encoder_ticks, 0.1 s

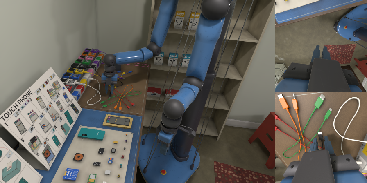R joints -15 6 87 0 -93 -57, 459 -111 43, 0 0 -100, 95 -30 0, 25. L joints 46 0 106 0 -106 -92, 324 468 112, 0 0 -100, -72 -70 0, 13. Torso joints 831. Base. Camera 649 984 792, -27 -79 -55, -96 28 8
1873,2117,3036,2049,989,1398,25,2571,2047,3260,2048,836,1004,13,831,0,0,2048

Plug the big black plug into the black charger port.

1883,2108,2999,2047,1040,1374,25,2571,2047,3259,2048,837,1003,13,831,0,0,2048
